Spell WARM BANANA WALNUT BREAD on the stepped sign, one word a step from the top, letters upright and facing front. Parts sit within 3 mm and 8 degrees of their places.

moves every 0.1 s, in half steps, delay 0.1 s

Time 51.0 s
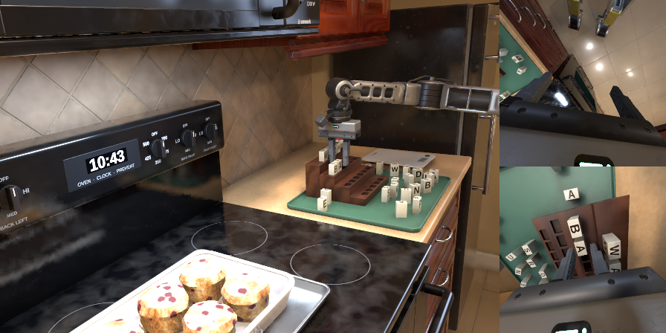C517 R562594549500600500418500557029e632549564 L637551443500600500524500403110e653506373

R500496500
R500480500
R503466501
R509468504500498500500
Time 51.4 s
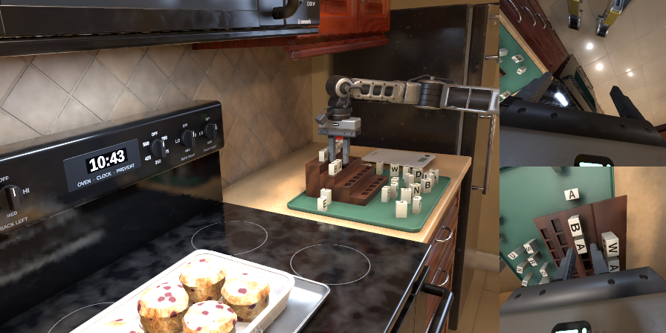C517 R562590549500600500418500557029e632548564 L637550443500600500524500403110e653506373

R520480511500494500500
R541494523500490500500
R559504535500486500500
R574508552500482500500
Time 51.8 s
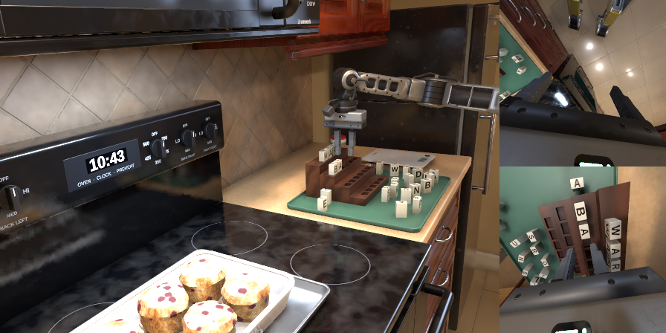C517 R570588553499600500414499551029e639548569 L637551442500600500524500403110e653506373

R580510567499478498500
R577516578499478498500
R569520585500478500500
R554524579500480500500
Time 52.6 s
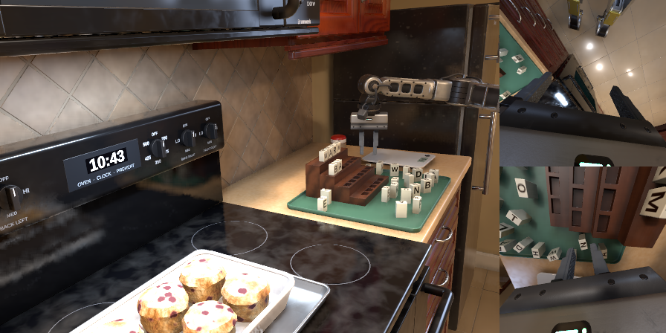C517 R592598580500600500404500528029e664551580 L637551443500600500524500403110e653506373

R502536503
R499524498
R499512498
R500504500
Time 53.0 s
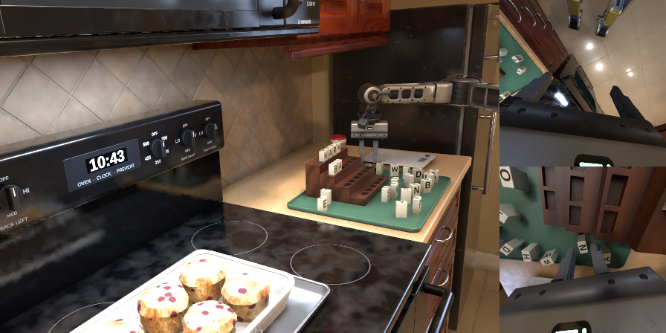C517 R593603581500600500404500527029e665551580 L637551443500600500524500403110e653506373

hold
R500500500
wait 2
R500504500
R500512500
R500526500
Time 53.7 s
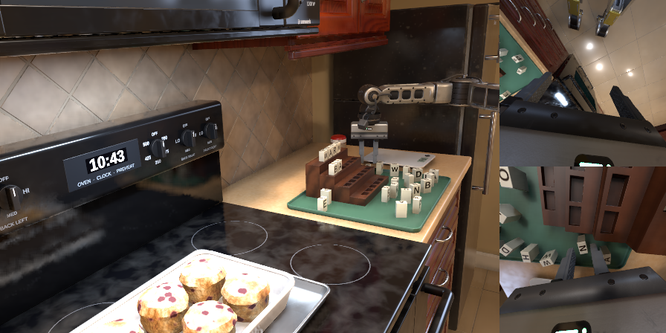C517 R593604581500600500404500527029e665551580 L637550443500600500524500403110e653506373

R500534500
R500528500
R500514500500500500471
R500506500
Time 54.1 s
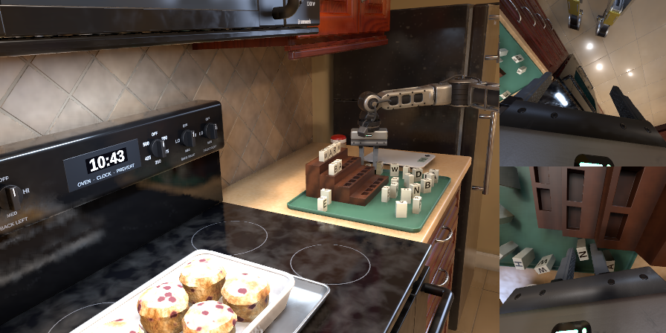C517 R593610581500600500404500527023e665551580 L637551443500600500524500403110e653506373

hold
hold
R500500500
R500490500
R500476500500502500500
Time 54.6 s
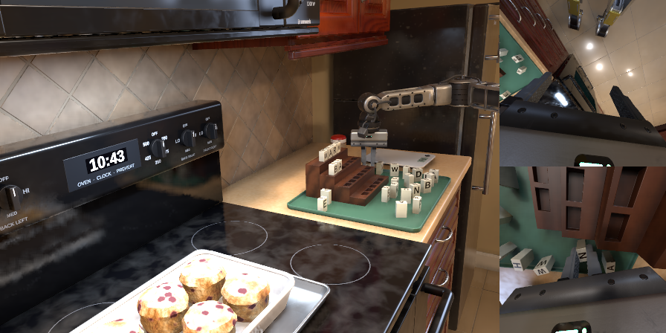C517 R593609581500600500404500527015e665551580 L637551443500600500524500403110e653506373

R503462498500510500500
R509454492500522500500
R514450485500544500500
R519452477500564500500
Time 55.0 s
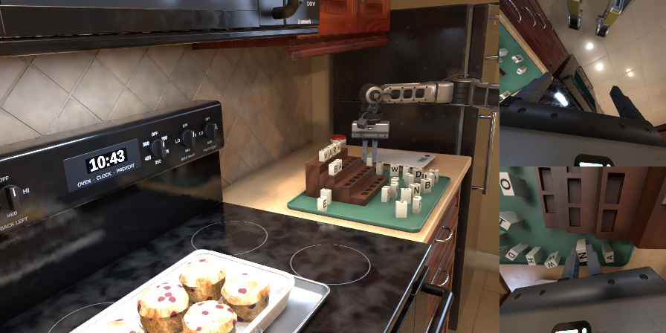C517 R594600579500600500410500543015e666550581 L637551443500600500524500403110e653506373

R515458466500584500500
R507464455500600500500
R490470455499606498500
R476476458499608498500
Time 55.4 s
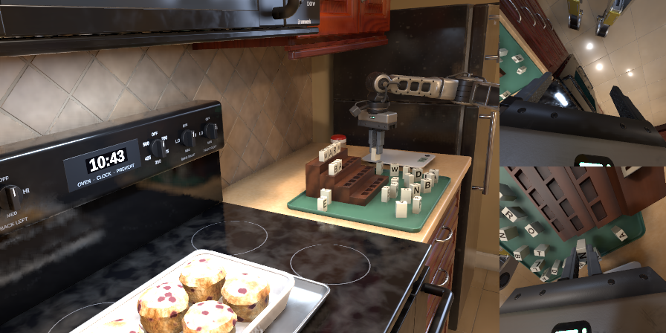C517 R596592571500600500458500591015e666550580 L637550442500600500524500403110e653506373

R467484461500608500500
R462488466500608500500
R458492471500606500500
R455496473500606500500e453496483
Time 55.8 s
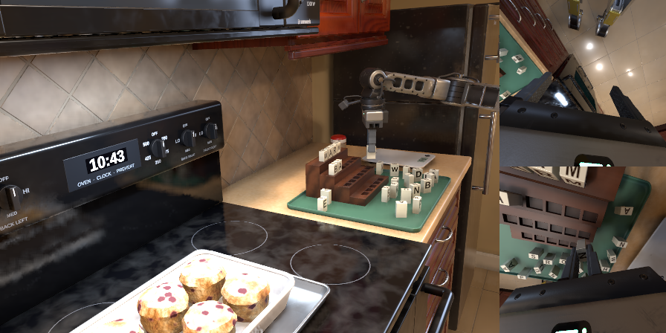C517 R588589564500600500534500594015e656550578 L637550443500600500524500403110e653506373

R455498473501608502500e456492484 Le499496498
R454500476501608502500e456494479
R455500477500608500500e455496477
R454502480500608500500e454492476
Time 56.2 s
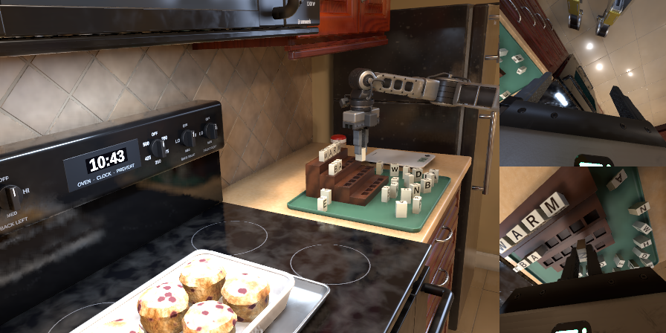C517 R578589558500600500591500542015e647549574 L637551442500600500524500403110e653506373

R454502480500608500500e457494476
R454500480500604500500
R458502483500592500500
R465500488501578502500
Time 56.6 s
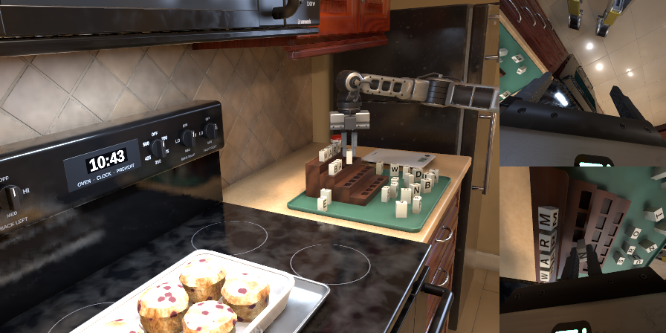C517 R569589554501600500595499469015e638548568 L637550442500600500524500403110e653506373

R477500492501556502500
R487500494500534500500
R494500497500516500500
R497502499
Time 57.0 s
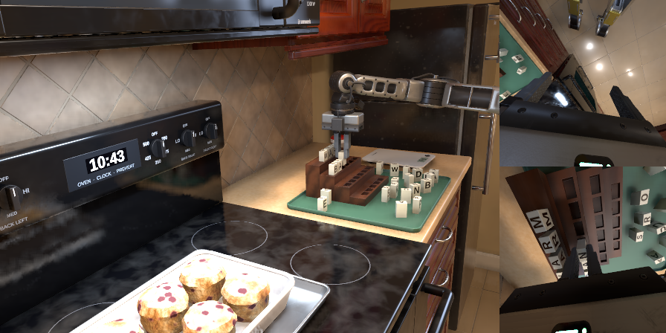C517 R565589553500600500582500443015e634548566 L637551443500600500524500403110e653506373

R500504500
R501506502
hold
R500502500
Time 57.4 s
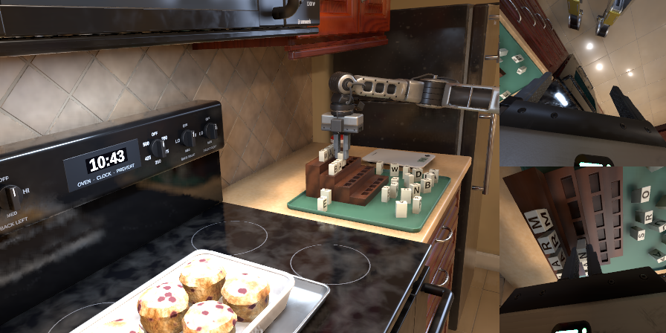C517 R565590553500600500582500443015e635548566 L637551443500600500524500403110e653506373

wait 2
R500502500
R500508500
R500514500
R500518500
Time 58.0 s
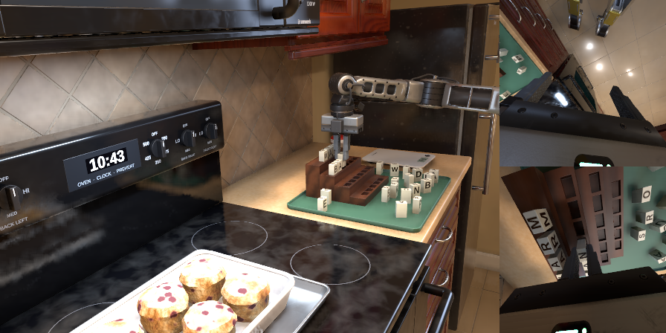C517 R565592553500600500582500443015e635549566 L637551443500600500524500403110e653506373

R500516500
R500510500
hold
hold
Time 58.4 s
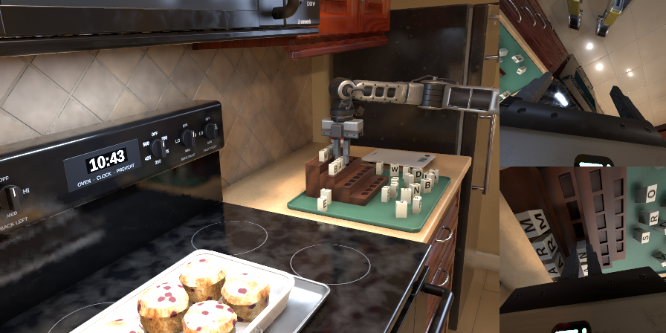C517 R565594553500600500582500443015e635549566 L637550443500600500524500403110e653506373

R500504500499500498514
hold
hold
hold
